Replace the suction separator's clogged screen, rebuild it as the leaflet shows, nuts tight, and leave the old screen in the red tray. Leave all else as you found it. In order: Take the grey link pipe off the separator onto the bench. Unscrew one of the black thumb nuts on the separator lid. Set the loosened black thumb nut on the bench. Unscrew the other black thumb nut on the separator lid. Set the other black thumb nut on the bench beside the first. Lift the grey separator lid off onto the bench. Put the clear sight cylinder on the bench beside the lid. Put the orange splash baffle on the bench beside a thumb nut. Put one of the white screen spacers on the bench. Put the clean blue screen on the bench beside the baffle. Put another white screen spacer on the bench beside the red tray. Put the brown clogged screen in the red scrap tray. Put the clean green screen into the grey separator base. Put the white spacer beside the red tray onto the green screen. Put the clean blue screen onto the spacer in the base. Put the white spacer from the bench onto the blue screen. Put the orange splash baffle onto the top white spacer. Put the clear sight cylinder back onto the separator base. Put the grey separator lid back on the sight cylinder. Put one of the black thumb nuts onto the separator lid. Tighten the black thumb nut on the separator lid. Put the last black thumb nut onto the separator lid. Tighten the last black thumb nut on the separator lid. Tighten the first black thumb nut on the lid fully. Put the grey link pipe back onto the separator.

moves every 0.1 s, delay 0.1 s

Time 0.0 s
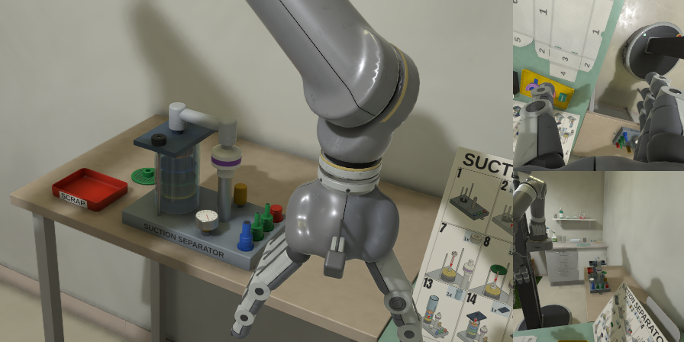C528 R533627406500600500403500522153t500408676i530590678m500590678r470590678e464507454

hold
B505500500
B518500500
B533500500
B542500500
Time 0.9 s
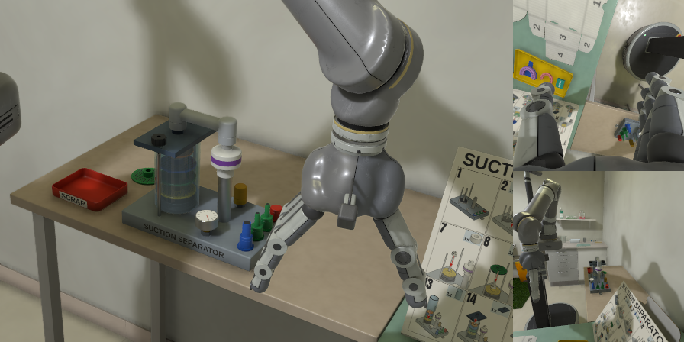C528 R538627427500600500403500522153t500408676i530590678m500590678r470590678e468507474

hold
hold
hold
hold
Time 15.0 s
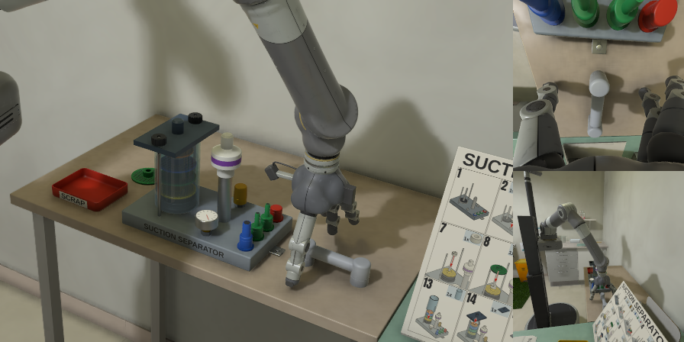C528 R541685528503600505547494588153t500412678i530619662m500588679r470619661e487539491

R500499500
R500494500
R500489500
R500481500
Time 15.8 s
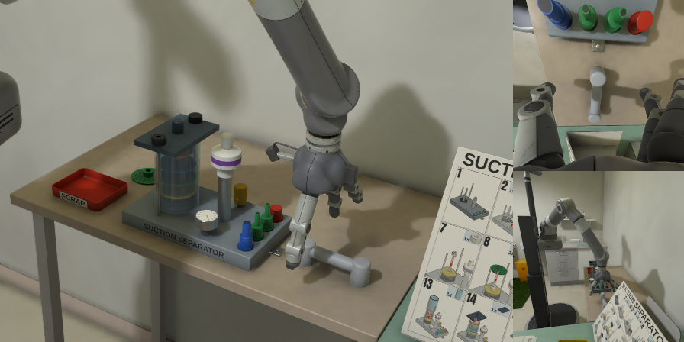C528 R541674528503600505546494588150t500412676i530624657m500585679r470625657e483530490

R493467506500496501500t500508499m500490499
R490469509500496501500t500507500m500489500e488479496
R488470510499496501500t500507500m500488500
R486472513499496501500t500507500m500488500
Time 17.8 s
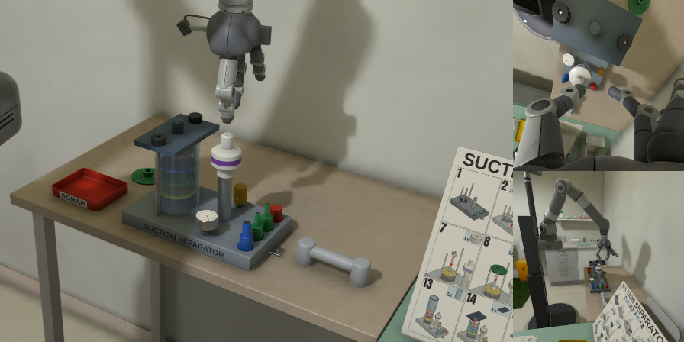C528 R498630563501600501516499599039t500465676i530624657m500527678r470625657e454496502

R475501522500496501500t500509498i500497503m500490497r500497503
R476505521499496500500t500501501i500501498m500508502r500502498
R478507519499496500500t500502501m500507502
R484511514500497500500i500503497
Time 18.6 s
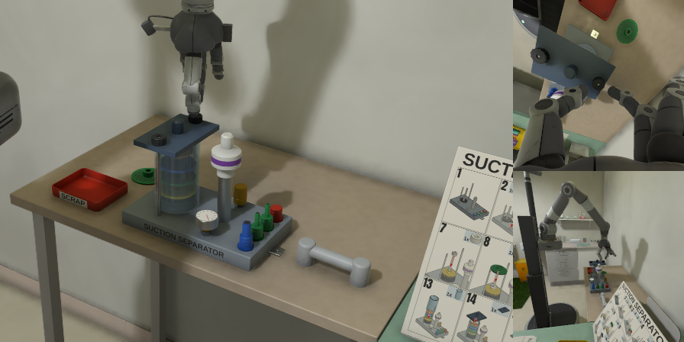C528 R481637577500600499506500600034t500470676i530620661m500527678r470621660e452499513

R500511500i500503497
R500505500i500503497
R500503499i500507494r500504496
hold
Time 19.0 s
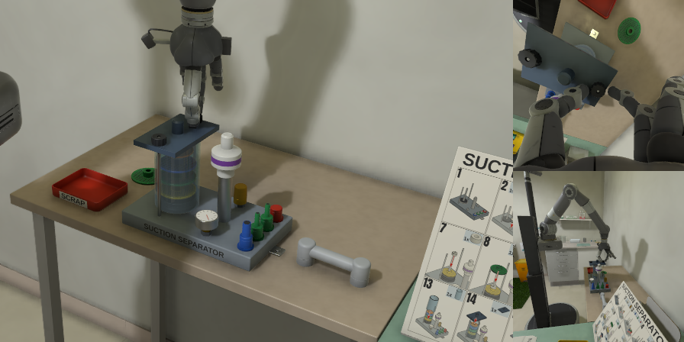C528 R481642577500600500506500600034t500471676i530617663m500527678r470622660e454501515

Ri500508493
Ri500503497
Rt500499501
R500502500
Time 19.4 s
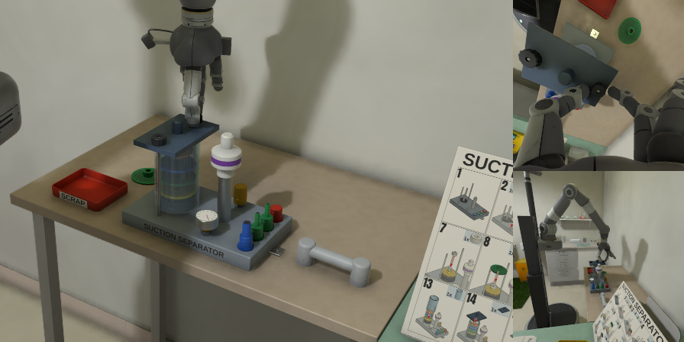C528 R481642577500600499506501600033t500471676i530625657m500527678r470622660e454501515

R500501500t500498501
R500500500t500503500m500496500r500503497
Rt500505500m500495500
Rm500495500
Rt500505500m500495500
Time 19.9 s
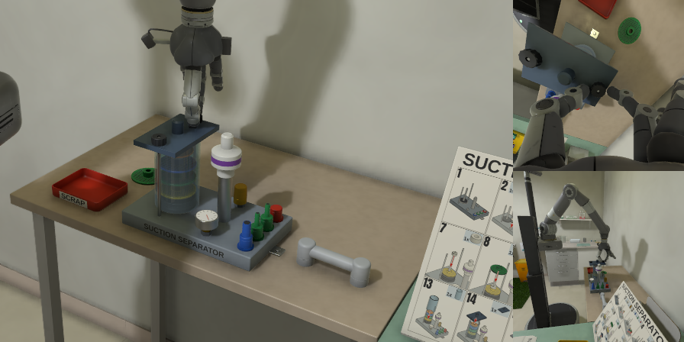C528 R481642577500600499506501600029t500472676i530625657m500525678r470621660e454501515

Rt500505500m500495500
Rt500505500m500495500
Rt500504498m500492497
Rt500514494i500494505m500476490r500501499
Rt500524489i500493506m500462480r500497503
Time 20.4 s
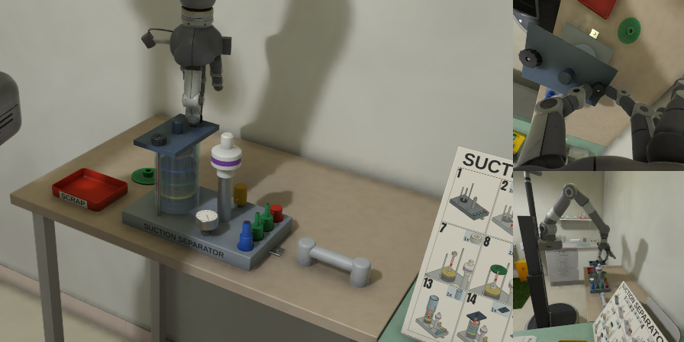C528 R481642577500600500506500600022t500477676i530625657m500521679r470621661e454501514

Rt500527487i500493506m500460477r500493505
R500500500500496500500t500527488i500492506m500460478r500492506
R500499500500479500500i500492506r500492506e508503492
R500499500500462500500i500492506r500492505
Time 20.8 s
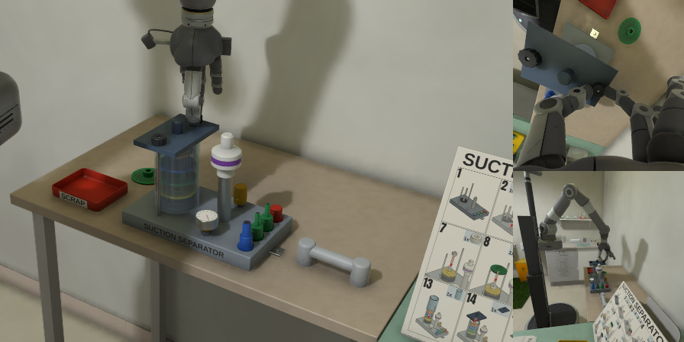C528 R481642577500600500503500600017t500478675i530617664m500519677r470614666e454501514

R500499500500454500500i500492505r500494504
R500499500500452500500i500492505
R500499500500452500500i500492505r500495503
R500499500500453500500i500492504r500496502
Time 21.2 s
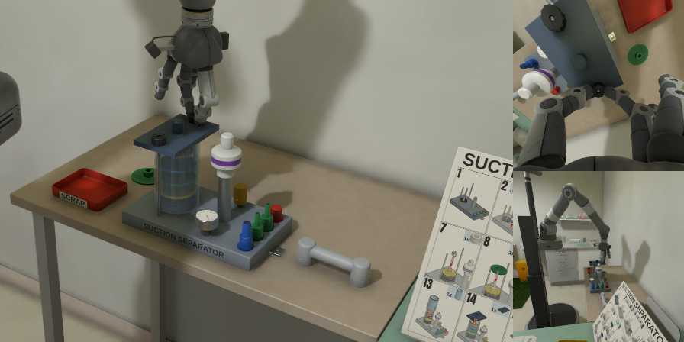C528 R481642577500600500442500581017t500479675i530607670m500519677r470607671e459503510

R500499500500453500500
R500500500500453500500r500498501e511508489
R500500500500453500500i500496502r500497502
R500499500500456500500
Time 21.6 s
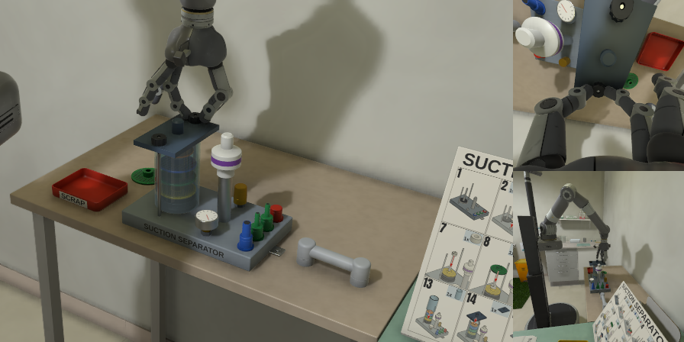C528 R481642577500600500402500522017t500479675i530599675m500519677r470602673e464506505

R500499500500473500500
R500500500500491499500i500498501r500500499
hold
Rr500500499
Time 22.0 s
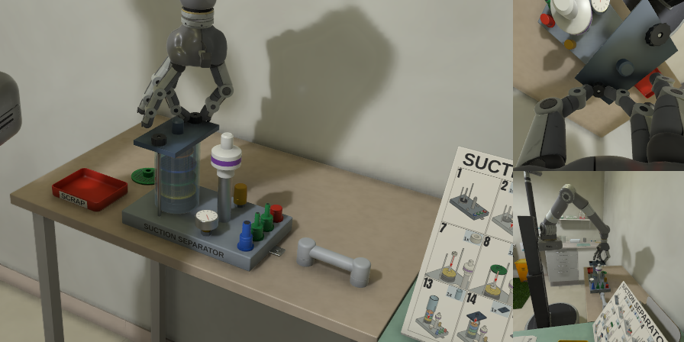C528 R481642577500600500402500479017t500479675i530595676m500519677r470600675e466508503

Rt500520492m500468485r500498501
Rt500507498m500489496r500499501
Rt500499500m500501500
Rt500498500m500502500r500501500
Rt500497500m500502500
Rt500496500m500503500
Rt500494500i500515492m500506500r500512493
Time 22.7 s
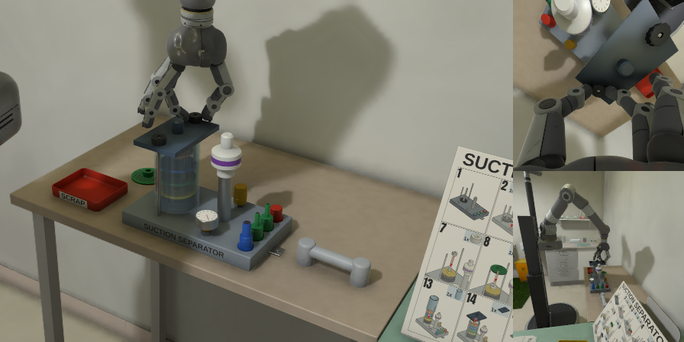C528 R481642577500600500402500479023t500476675i530595676m500522678r470600675e466508503

Rt500496500i500520488m500507500r500518488
Rt500497500i500521487m500507500r500518487
Ri500515489r500512491
R498500501i500511491r500509493
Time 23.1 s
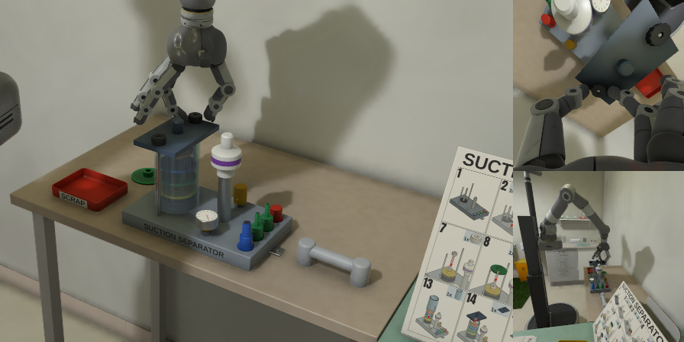C528 R481642577500600500402501479034t500471676i530613666m500528678r470615665e466508503

R492498506500502500500i500507494r500506495
R485497512500503500500t500504499i500502498m500493499r500501499
R482497512500503500500t500509498i500494505m500486497r500496503
R481498507500504500500t500515495i500492506m500479493r500493506
